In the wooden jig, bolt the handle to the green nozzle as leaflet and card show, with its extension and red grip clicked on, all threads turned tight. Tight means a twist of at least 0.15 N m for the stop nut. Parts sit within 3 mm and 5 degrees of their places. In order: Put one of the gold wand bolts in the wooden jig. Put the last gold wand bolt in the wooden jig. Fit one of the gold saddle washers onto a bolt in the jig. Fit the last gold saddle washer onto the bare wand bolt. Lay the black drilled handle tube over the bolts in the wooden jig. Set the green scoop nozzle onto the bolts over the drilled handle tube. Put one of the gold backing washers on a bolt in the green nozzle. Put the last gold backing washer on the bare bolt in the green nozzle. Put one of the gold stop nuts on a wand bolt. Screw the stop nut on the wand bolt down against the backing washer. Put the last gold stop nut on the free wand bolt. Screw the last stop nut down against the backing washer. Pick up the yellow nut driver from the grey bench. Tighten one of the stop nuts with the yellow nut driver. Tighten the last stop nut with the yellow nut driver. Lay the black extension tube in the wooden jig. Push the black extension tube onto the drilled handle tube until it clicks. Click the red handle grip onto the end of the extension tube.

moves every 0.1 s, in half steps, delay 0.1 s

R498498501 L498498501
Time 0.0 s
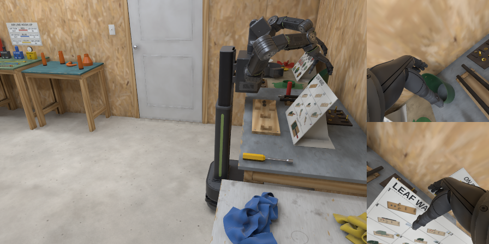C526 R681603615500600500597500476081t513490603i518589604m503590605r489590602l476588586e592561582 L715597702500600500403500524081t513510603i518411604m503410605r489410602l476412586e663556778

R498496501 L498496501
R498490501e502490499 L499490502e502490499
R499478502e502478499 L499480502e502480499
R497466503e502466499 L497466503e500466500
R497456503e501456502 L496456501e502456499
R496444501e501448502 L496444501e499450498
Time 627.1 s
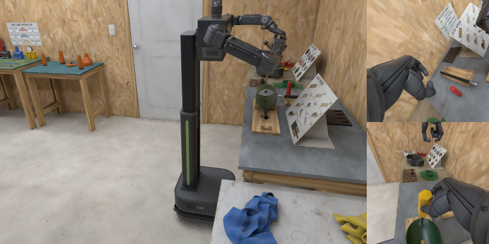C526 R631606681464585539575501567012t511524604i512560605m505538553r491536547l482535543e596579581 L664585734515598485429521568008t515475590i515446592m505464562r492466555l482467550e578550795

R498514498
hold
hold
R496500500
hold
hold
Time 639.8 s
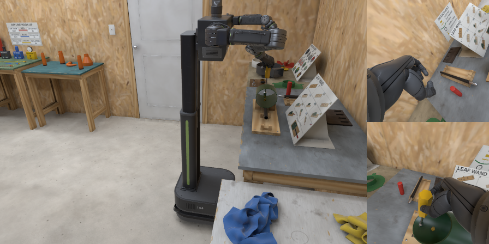C526 R630611681518585549594500465012t512524604i512559605m505538553r491536547l482535543e608554596 L664585734515598485429521568008t515475590i515446592m505464562r492466555l482467550e578550795

hold
R496498498
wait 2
R496488498
R496480498500498500500
R498482498500488500500e498482486
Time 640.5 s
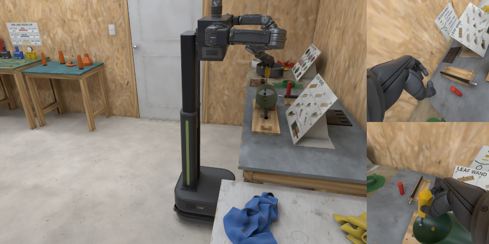C526 R630610681518585549594500465012t512524604i512559605m505538553r491536547l482535543e608554595 L664585734515598485429521568008t515475590i515446592m505464562r492466555l482467550e578550795

R498488498500476500500e493482476
R498494498500468500500e489480468
R500496496500466500500
R500498496502464500500
R500496496502464498500
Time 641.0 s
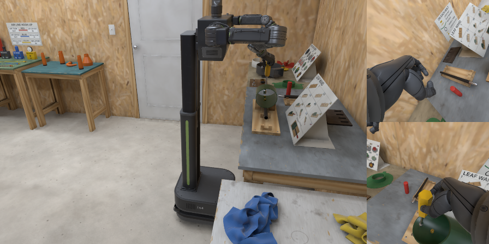C526 R630608681510585551598501481012t512524604i512559605m505538553r491536547l482535543e607550591 L664585734515598485429521568008t515475590i515446592m505464562r492466555l482467550e578550795

R498496498502464498500e487482472
R498496498500466500500
R500498498500466500500
R500496498500466500500
R500496498500466500500
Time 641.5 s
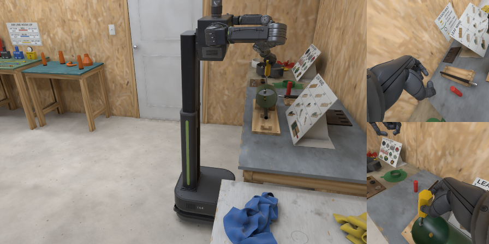C526 R630608681496585552600500507012t512524604i512559605m505538553r491536547l482535543e604547585 L664585734515598485429521568008t515475590i515446592m505464562r492466555l482467550e578549795

R500498498500466500500
R500498500500464500500e496464502
R500498500500464500500
R498496500500464500500
R498496498502466500500
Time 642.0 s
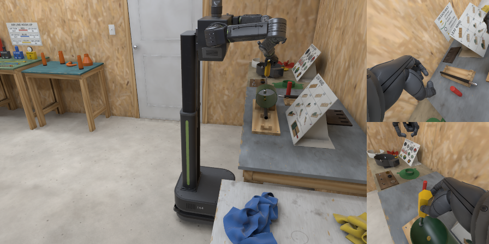C526 R630608681482585549595501532012t512524604i512559605m505538553r491536547l482535543e603541584 L664585733515598485429521568008t515475590i515446592m505464562r492466555l482467550e578550795

R500496498502466500500
R500498498500466500500
R500498500500466500500
R500498500500466500500
R500496500500466498500
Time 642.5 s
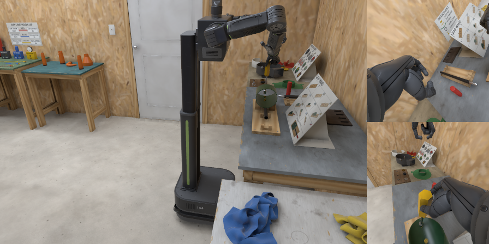C526 R630608681470585544583501556012t512524604i512559605m505538553r491536547l482535543e603528591 L664585733515598485429521568008t515475590i515446592m505464562r492466555l482467550e578550795

R500496500500466498500e500452574
R498496498500466500500e502472560
R498498498498466500500e503488548
R498498498498466500500
R498498498498466500500e507506528
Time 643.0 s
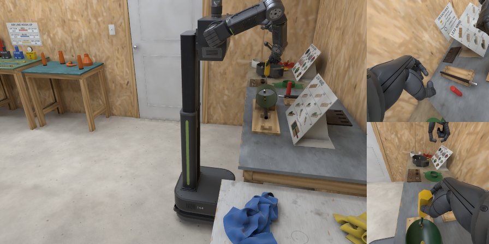C526 R630607682460585535566500575012t512524604i512559605m505538553r491536547l482535543e603518605 L664585734515598485429521568008t515475590i515446592m505464562r492466555l482467550e578550795

R498498500500464500500
R496498500500464500500e512522516
R498498500500466500500
R498498500500466500500e514530510
R498498502500466500500
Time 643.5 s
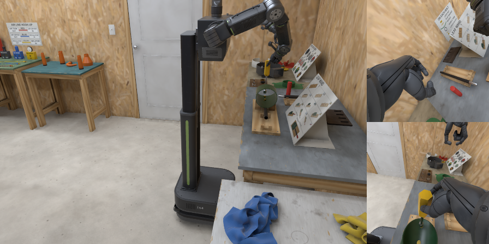C526 R630607682453585523544500590012t512524604i512559605m505538553r491536547l482535543e605520610 L664585734515598485429521568008t515475590i515446592m505464562r492466555l482467550e578550795

R498498502500466500500e514534508
R496498500502466500500
R498498500502466500500e514540508
R498498500500464500500e512540510
R498498502500464500500e514546514
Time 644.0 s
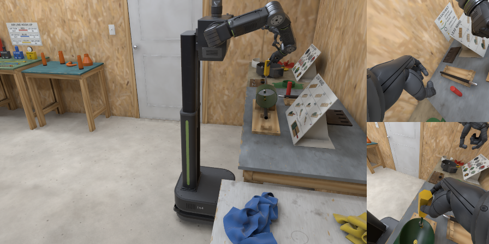C526 R630607682448585511520500598012t512524604i512559605m505538553r491536547l482535543e607527612 L664585734515598485429521568008t515475590i515446592m505464562r492466555l482467550e578550795

R496498502500466500500e512542516
R496498500500468500500e510540516
R496496500500478498500
hold
R496498498
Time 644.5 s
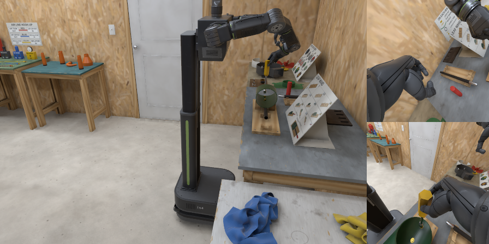C526 R630607682447585497496500600012t512524604i512559605m505538553r491536547l482535543e610535615 L664585734515598485429521568008t515475590i515446592m505464562r492466555l482467550e578550795

hold
hold
R498498498
R498500498
R500506500e504518500
R500510498e506524498
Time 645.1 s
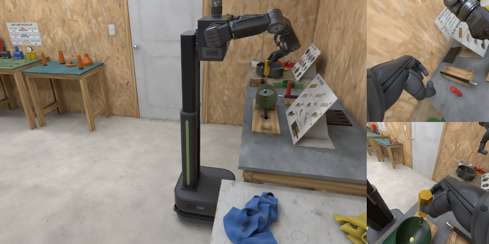C526 R630607682448585497495500600012t512524604i512559605m505538553r491536547l482535543e610535615 L664585734515598485429521568008t515475590i515446592m505464562r492466555l482467550e578550795

R500512498502500502500e506530496
R500508498e504522500
R498504498e502512502
Re502506504
hold
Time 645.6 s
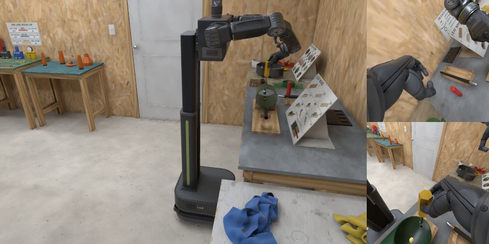C526 R631609682447585497494500600012t512524604i512559605m505538553r491536547l482535543e610539614 L664585734515598485429521568008t515475590i515446592m505464562r492466555l482467550e578550795

hold
hold
hold
R498502498500500498500
R498504498e502512498
R496506498498500498500e502516496
